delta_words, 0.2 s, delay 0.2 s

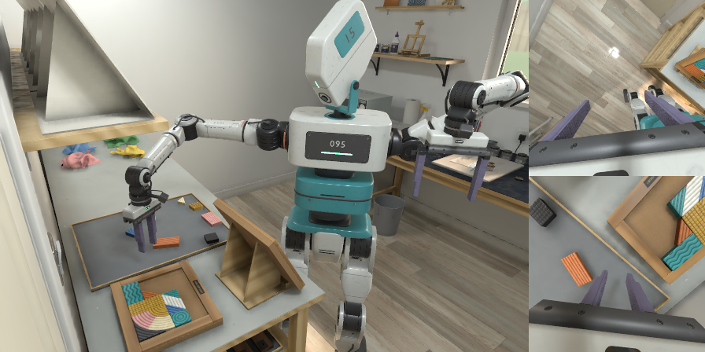R -396 720 1021, 0 100 0, -40 0 -91, 44. L 475 422 837, 0 100 0, -98 0 19, 128. Base. Camera 804, 0 41 91, 100 -1 0

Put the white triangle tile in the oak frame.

R left 29 down 1 away 109 cw 5 L right 0 tipaway 0 B500500500
